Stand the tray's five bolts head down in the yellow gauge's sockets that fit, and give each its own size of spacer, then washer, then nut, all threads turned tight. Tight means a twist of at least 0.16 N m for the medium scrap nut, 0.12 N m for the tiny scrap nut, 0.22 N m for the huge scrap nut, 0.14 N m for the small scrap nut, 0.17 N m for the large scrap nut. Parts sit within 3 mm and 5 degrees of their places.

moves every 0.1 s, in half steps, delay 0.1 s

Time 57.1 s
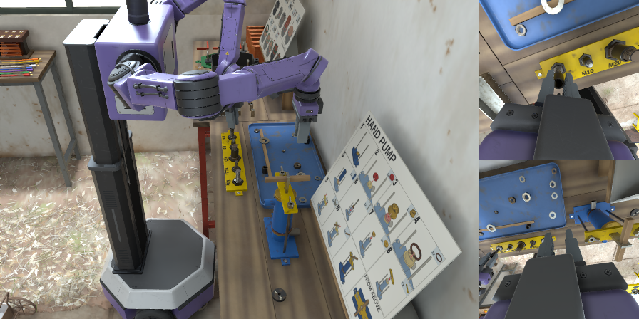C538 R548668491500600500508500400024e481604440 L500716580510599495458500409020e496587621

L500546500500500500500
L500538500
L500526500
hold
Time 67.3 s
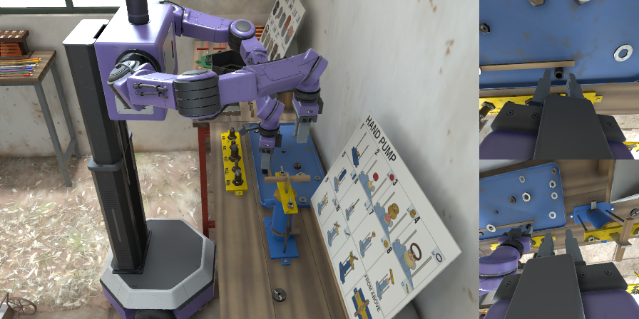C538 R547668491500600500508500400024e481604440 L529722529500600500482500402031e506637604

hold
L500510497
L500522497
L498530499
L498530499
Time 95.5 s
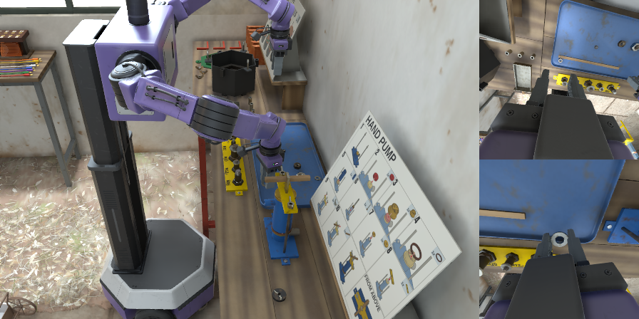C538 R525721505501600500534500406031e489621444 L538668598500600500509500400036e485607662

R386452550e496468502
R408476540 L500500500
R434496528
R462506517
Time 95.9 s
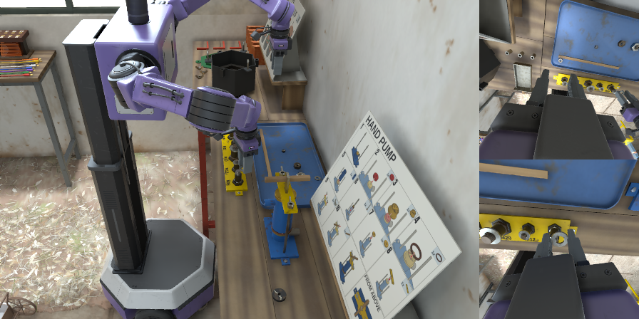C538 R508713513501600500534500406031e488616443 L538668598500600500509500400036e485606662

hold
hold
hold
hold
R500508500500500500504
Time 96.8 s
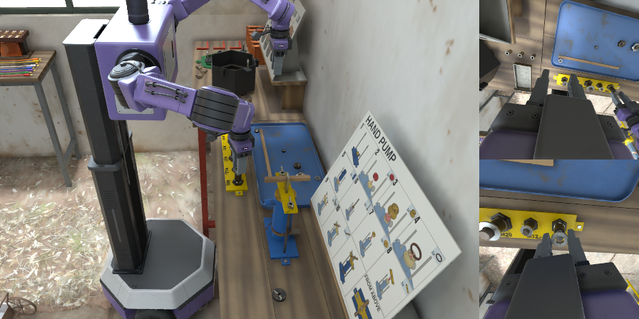C538 R505717514501600500534499406031e490616445 L539668598500600500509500400036e485606663

R500520500
R500518500
R500516500
R500510500
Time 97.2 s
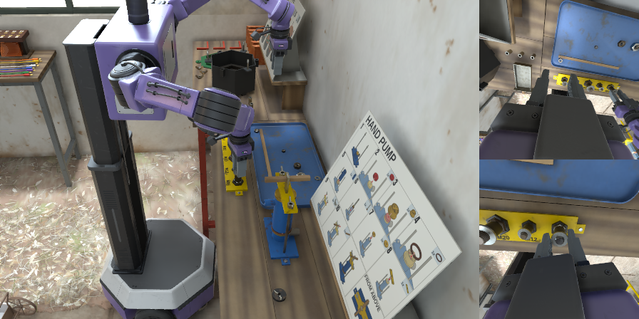C538 R505720514501600500534499406031e491618446 L538668598500600500509500400036e485606663

hold
hold
R500502500500500500510
R500502500500500500509
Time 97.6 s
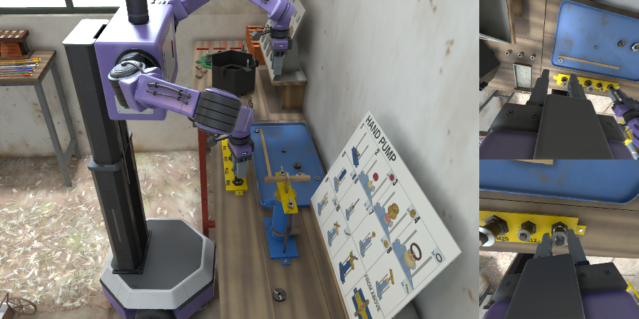C538 R505721514501600500534499406031e491619446 L538668598500600500509500400036e485606663

hold
hold
R500496500
R500480500e492496491
R510464501
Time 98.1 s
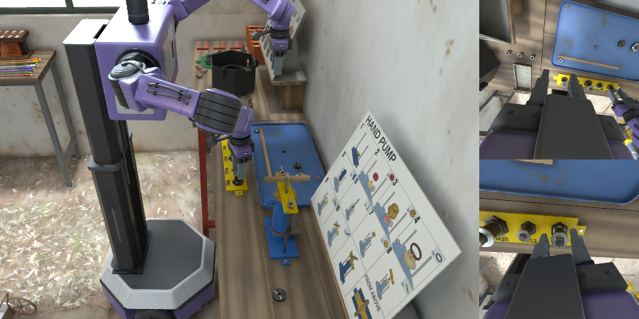C538 R505721514501600500534499406040e491619446 L538668598500600500509500400036e485606663

R546464505501506498500
R592474509501510498492
R630490516501514496500e526500535
R652500519502516494500e534514547
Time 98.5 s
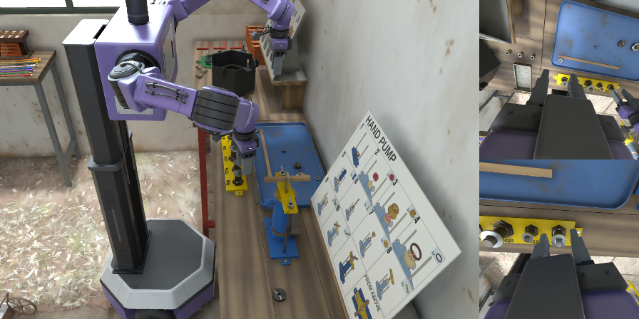C538 R511716515502600500532499405035e491616446 L538668598500600500509500400036e485606662

R662510519502518494500e537528552
R665514519504520493500e541536563
R663520518504520493500e541544572
R662524519502518491500e539548580
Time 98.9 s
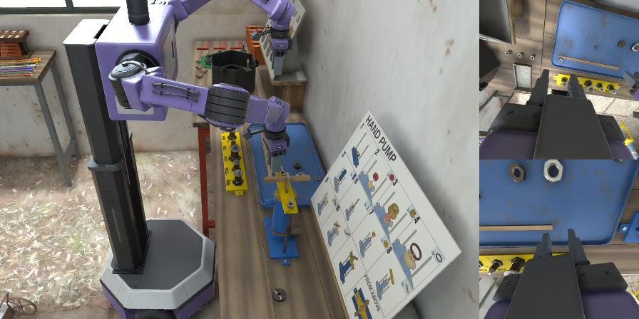C538 R537717518504600501522500403032e497620455 L539668598500600500509500400036e485606662

R655528518502516491500e536554588 Le500500500
R642532515501516493500e530560594
R612532511501512493500e519554579
R577530508501510493500e514548564
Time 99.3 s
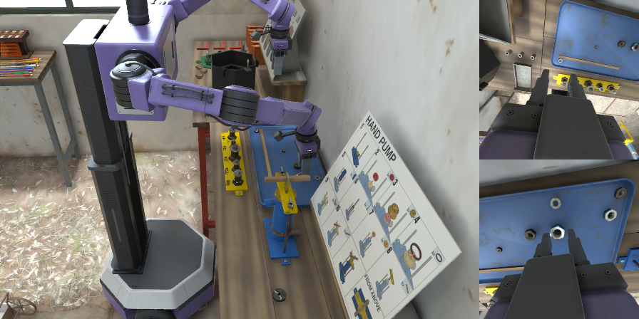C538 R563721520508600501513500401032e503629469 L539668598500600500509500400036e485606662

R543522505
R520512501
hold
hold
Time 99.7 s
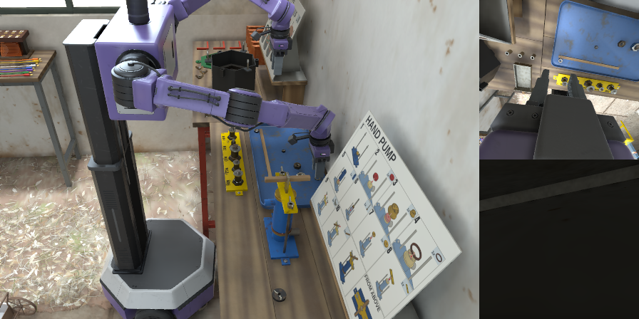C538 R573725521510599501508500400032e505635477 L539668598500600500508500400036e485606662

R500500500500500500500
R500500500
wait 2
R500512500
R500524500
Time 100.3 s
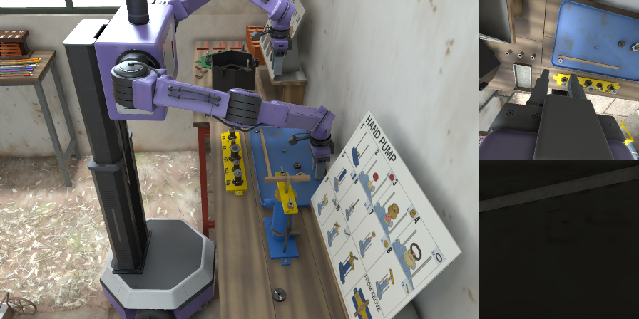C538 R573725521510599501508500400032e505635478 L539668598500600500509500400036e485606662

R500530500
R502528501
R500520500
R501512498
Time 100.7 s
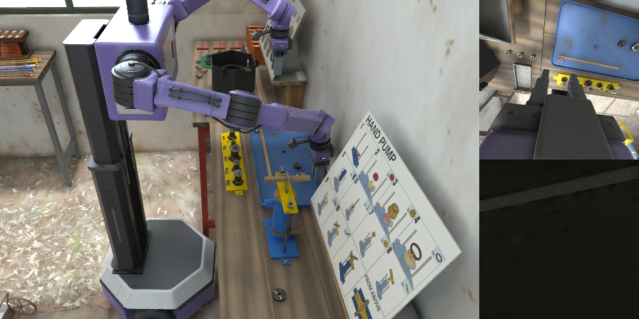C538 R573729521510599501508500400032e505637479 L539668598500600500509500400036e485606662

hold
R500502500500500500468
hold
hold
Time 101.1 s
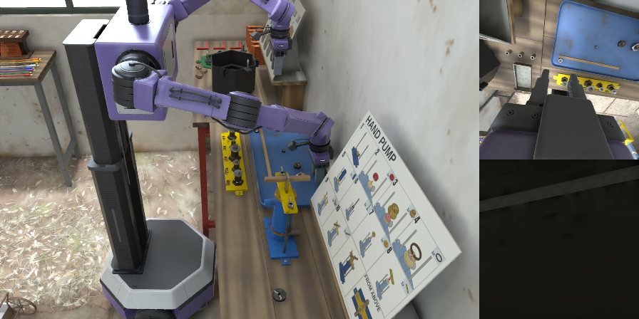C538 R573731521510599501508500400024e505638480 L538668598500600500509500400036e485606662

hold
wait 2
R492482504
R480466512
R450452528e498454462
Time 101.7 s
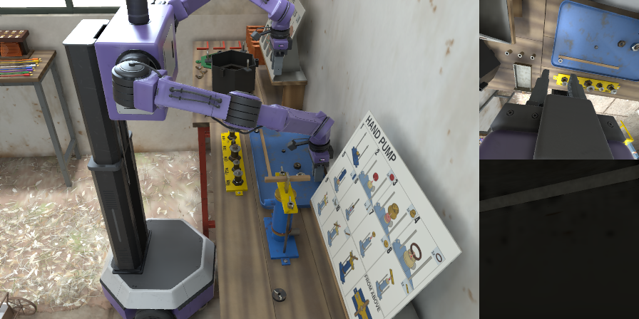C538 R573730522510599501508500400020e505638480 L539668598500600500509500400036e485606662

R417450545
R387454562
R368458572
R357466578e498440499
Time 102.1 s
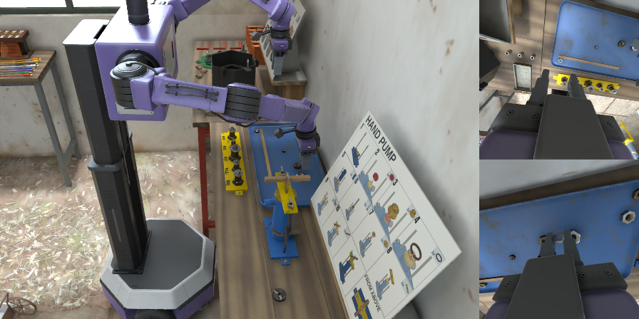C538 R560722529511599501508500400020e505629474 L539668598500600500509500400036e485606662

R353472580e499450510
R352478579e502458525
R353482580e503460539
R352486582e504466554
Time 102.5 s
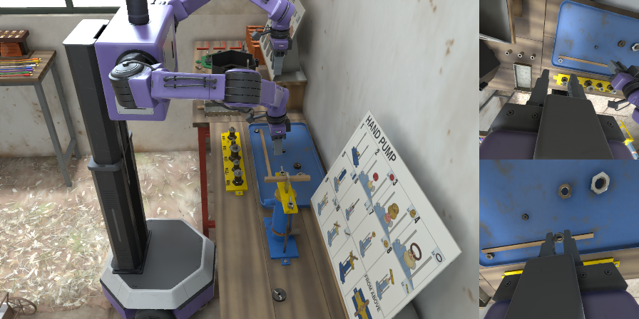C538 R536717543511599501508500400020e504620475 L539668598500600500509500400036e485606662

R352490582e504472566
R359494577e503480574
R370498570e501486579
R395506555e500496568
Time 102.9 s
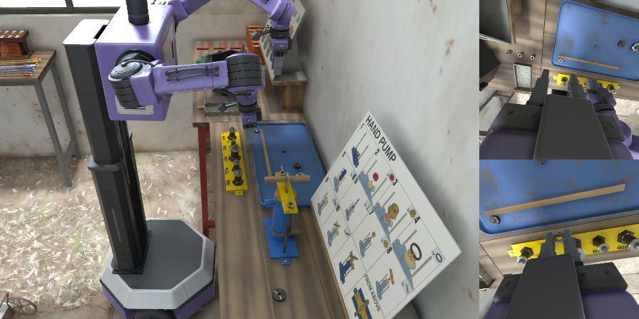C538 R512715556511599501508500400020e505614485 L538668598500600500509500400036e485606662

R424512540e499504557
R458510522e500508531
R481506510
hold
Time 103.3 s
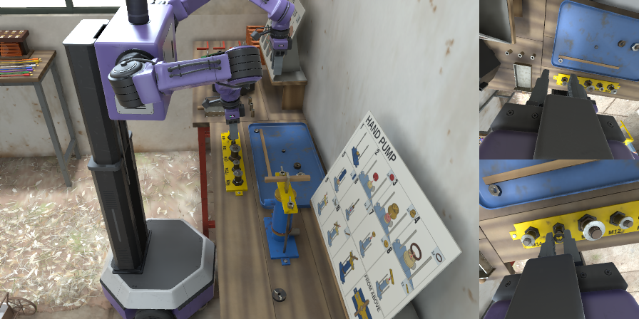C538 R500717563510599500508500400020e505614495 L538668598500600500508500400036e485606662

hold
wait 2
R500508500500500500504
R500516500
R500520500
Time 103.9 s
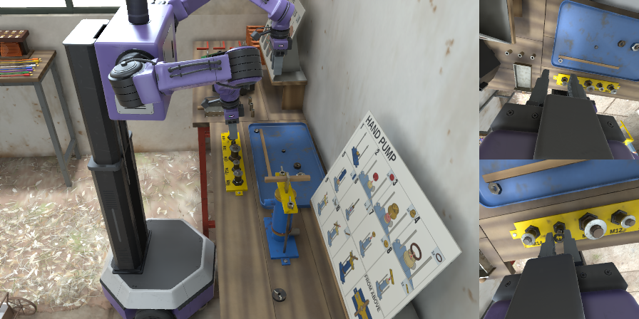C538 R500717563510599501508500400020e505614495 L538668598500600500508500400036e485606662

R500520500
R500518500
R498516499
R500516500
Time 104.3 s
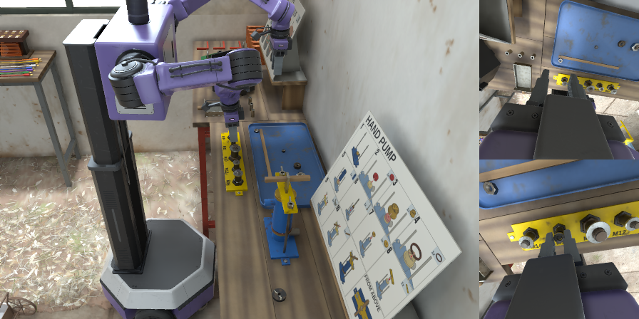C538 R500720563510599501508500400020e506616496 L539668598500600500509500400036e485606663

R500514500
R500510500
hold
hold
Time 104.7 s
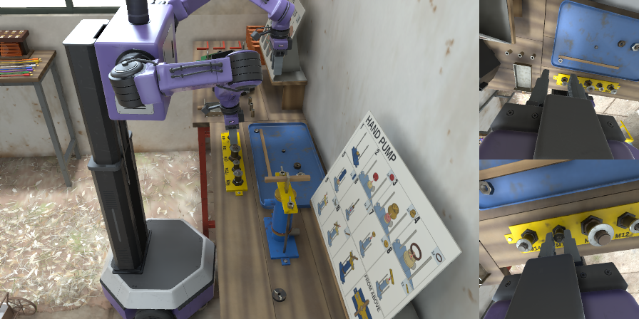C538 R500723563510599501508500400020e506618497 L538668598500600500509500400036e485606663

R500502500500500500515
L500500500
hold
hold
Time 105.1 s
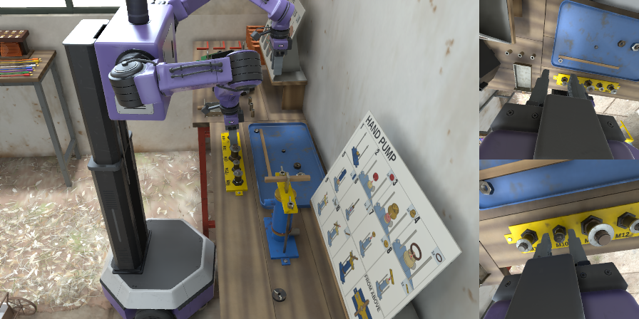C538 R500723563510599501508500400035e506618497 L538668598500600500509500400036e485606663

R498496499
R498482499
R505464497500496500500e499480483
R537454484500488500500e499480457
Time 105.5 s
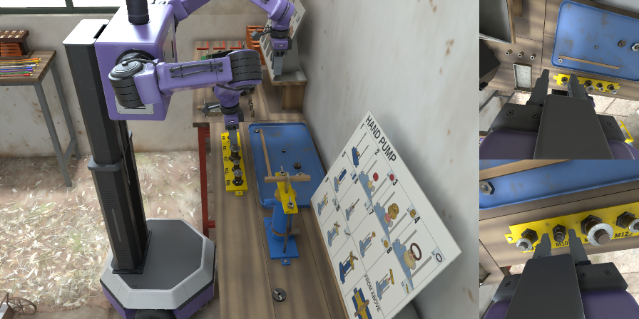C538 R500722563510599501508500400035e506617497 L538668598500600500509500400036e485606663

R573456470500476503500e500490435
R608472453498466506500e501504422
R630488442498460509500e501526422
R638506436496456507500e500540435
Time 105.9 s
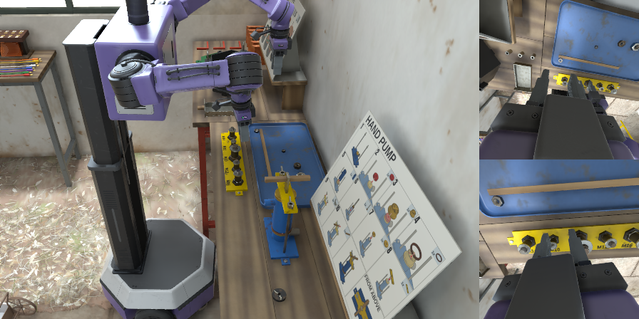C538 R509715559509600502519500402035e506615488 L538668598500600500509500400036e485606663

R642514434498454506500e498548443
R641522436498454506500e499550465
R641526436496454505500e500556482
R633530439496456505500e500556500
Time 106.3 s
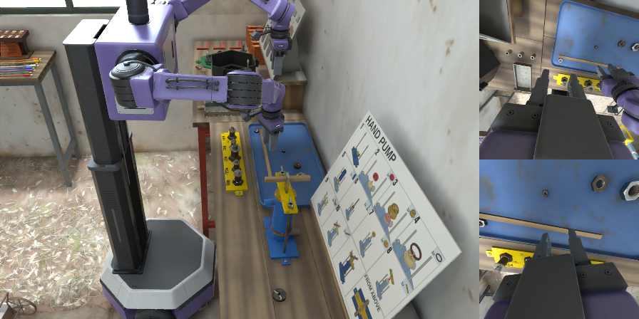C538 R535718547503600502546500411035e505622478 L538668598500600500509500400036e485606663

R619534443496460505500e501558514
R592534457497470503500e502548523
R564534471497480500500e501540524
R536522486498488499500e500526516
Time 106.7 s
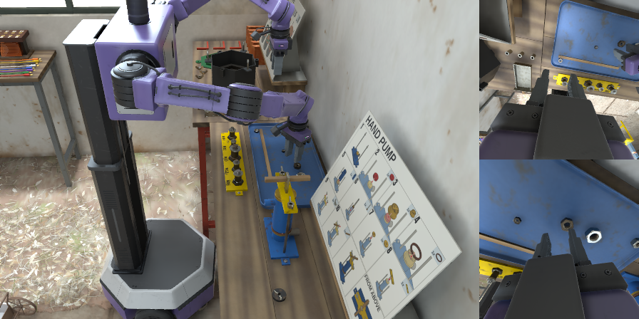C538 R554723538499600501564501423035e505632479 L539668598500600500509500400036e485606663

hold
R503504500
hold
R500500500
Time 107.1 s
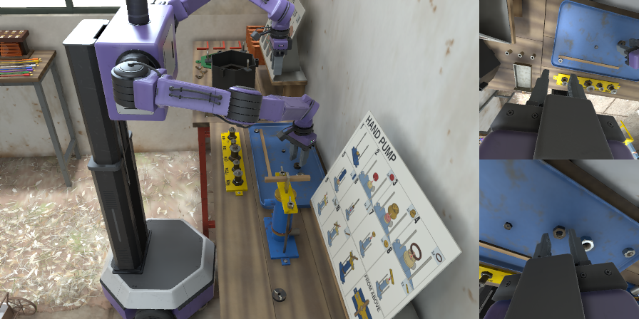C538 R557725537500600500567500426035e505635481 L538668598500600500508500400036e485606663

hold
R500506500
R500516500
R500526500
R501528498
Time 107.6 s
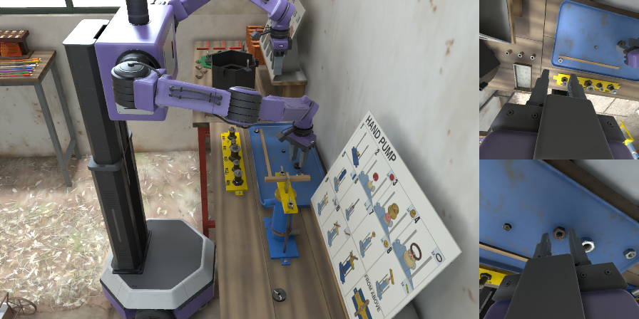C538 R557727537500600500567500425035e505635481 L538668598500600500509500400036e485606663

R500524500
R500516500
R500508500
hold
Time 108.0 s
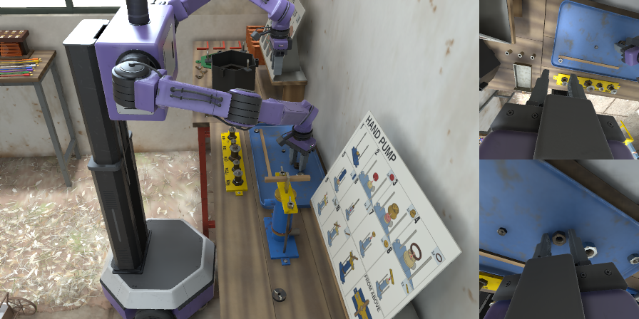C538 R557731537500600500567500425035e505638483 L538668598500600500509500400036e485606663

R500502500500500500465
R500500500
hold
hold
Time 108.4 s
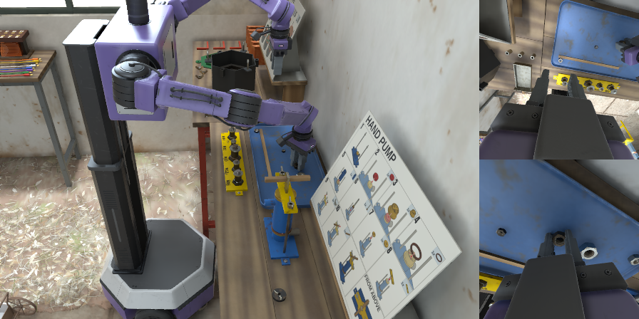C538 R557731537500600500567500425023e505638483 L538668598500600500509500400036e485606663

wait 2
R490484497500480500500
R479470490500458500500e499480467
R460460482500420500500e495480444
R445462475499392502500e490480434
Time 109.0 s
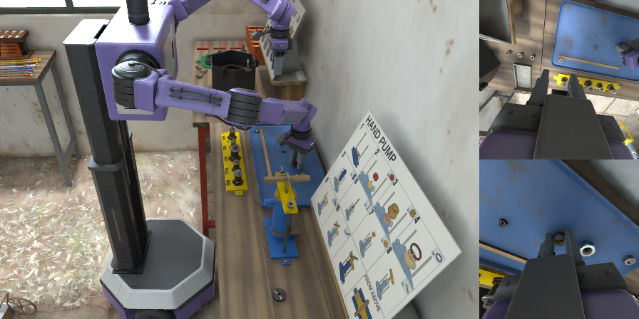C538 R556729536500600500573500432023e505637481 L539668598500600500509500400036e485606663

R434466470497372500500e486482427
R432468469499364502500e483486430
R429472469499360502500e479490429
R429474469499360502500e476496432
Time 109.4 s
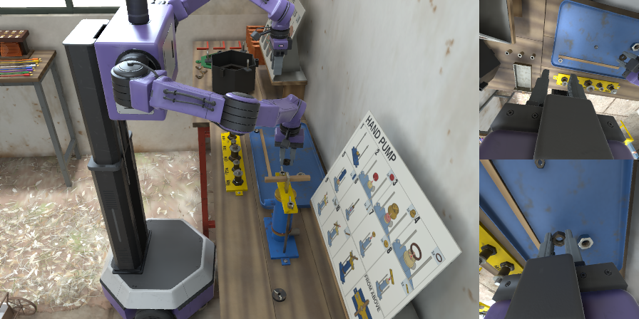C538 R545722531500600500600500502023e503633469 L538668598500600500508500400036e485606663

R428476468499360502500e475494437
R428478468499360502500e471500436
R429478469499360502500e470502440
R429480469499358502500
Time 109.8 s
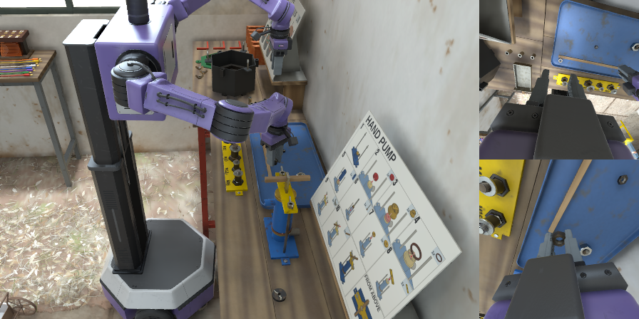C538 R533718526501600500568500574023e499632458 L538668598500600500509500400036e485606663

R429482469499360502500
R429482469499360502500e466498447
R429484469499360502500e463504448
R429484469499360502500e462504449
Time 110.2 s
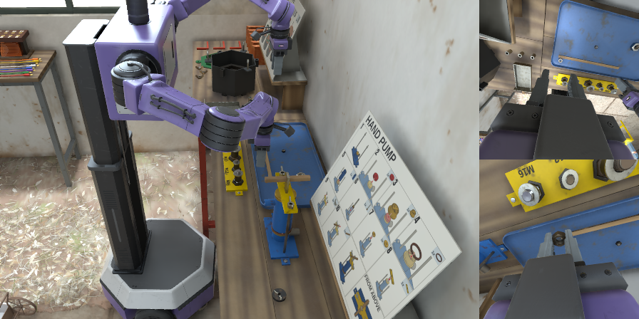C538 R521715521501600500493500600023e493632449 L538668598500600500509500400036e485606663

R429488469499360502500e461508454
R432490469499362502500e461504456
R438498471499374502500e464504462
R447504476499394502500e469506468
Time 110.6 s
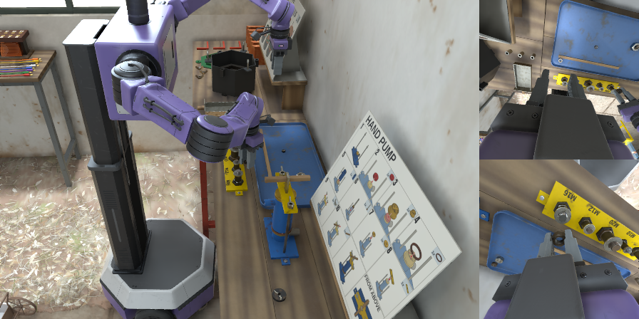C538 R511713517501600500430501572023e486633441 L538668598500600500509500400036e485606663

R463506485499430502500
hold
R494502498500486500500
hold
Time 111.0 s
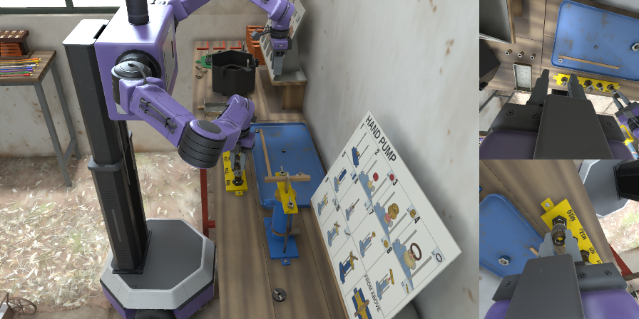C538 R504714514500600499405500530023e482634437 L538668598500600500509500400036e485606663

hold
hold
R499506502500502503500
R499514502
R499520502500500503500
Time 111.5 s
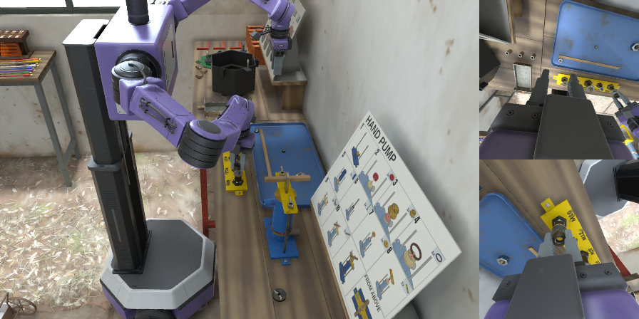C538 R504714514500600500404500529023e482634437 L538668598500600500509500400036e485606663

R500520500
hold
R500506500500508500500
R500502500500548500500
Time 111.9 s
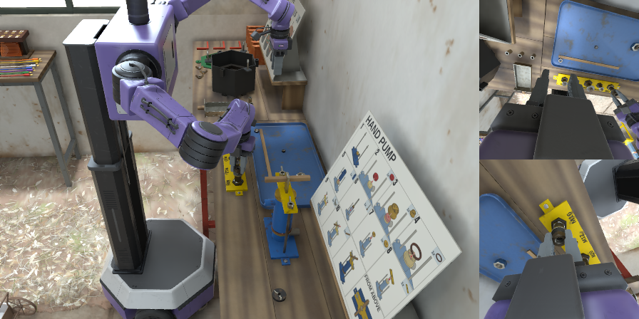C538 R504717514499600500404499529023e483635438 L538668598500600500508500400036e485606663

R500502500500596500500e498502499
R499502502502632501500
R499502502502646501500e497502497
R499502502502650501500
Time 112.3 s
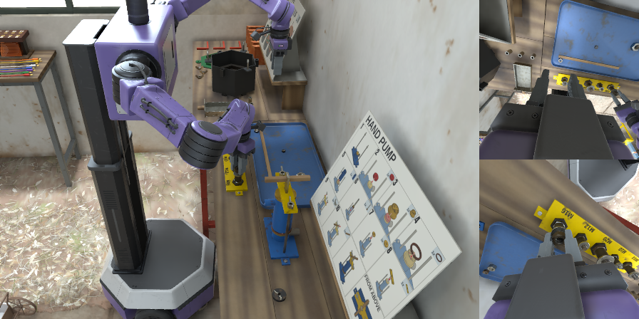C538 R504717514499600500432499574023e483635437 L538668598500600500508500400036e485606663

R499502502500652500500e502496501
R499502502500652500500
R499502502500652500500e500500500
R499502502502652501500
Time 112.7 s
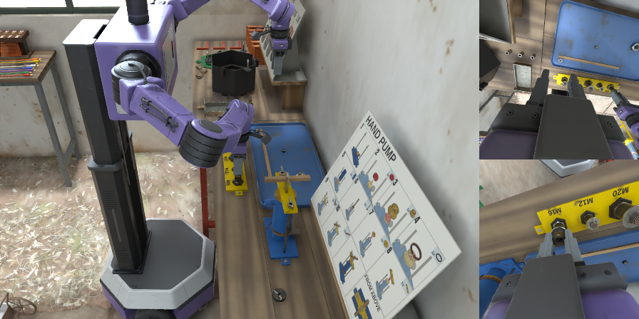C538 R504717514500600501512499599023e483634437 L538668598500600500509500400036e485606663

R499502502502652501500e500500500
R500502503502652501500
R500502503500652500500e503500503
R500502503500652500500
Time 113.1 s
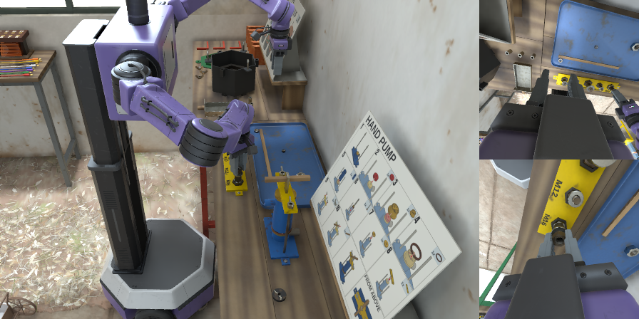C538 R504717514500600501584499554023e483634438 L538668598500600500509500400036e485606663

R500502503501652498500
R502502501501650498500e505494504
R502502501503650500500e502496501
R502502501502652501500e502500501
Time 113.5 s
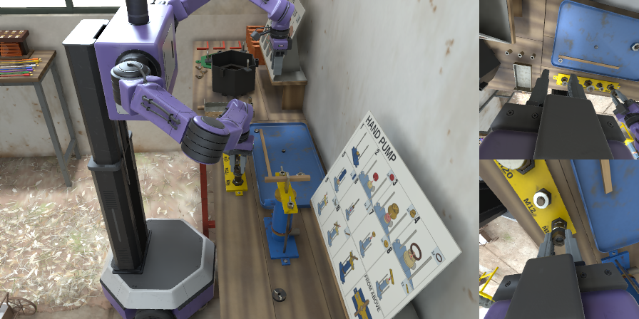C538 R504717514501600500596499470023e484632438 L538668598500600500508500400036e485606663

R502502501502652501500
R502502501500652500500e505498504
R500502500500652500500
R500502500500652500500e503496503
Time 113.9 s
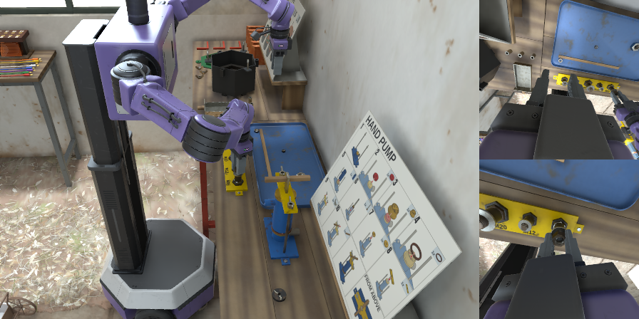C538 R504717514500600499539499408023e485632439 L538668598500600500508500400036e485606663

R500502500500652500500e503496503
R500500500500652500500
R500500500500644500500e502496501
R500500500500602500500
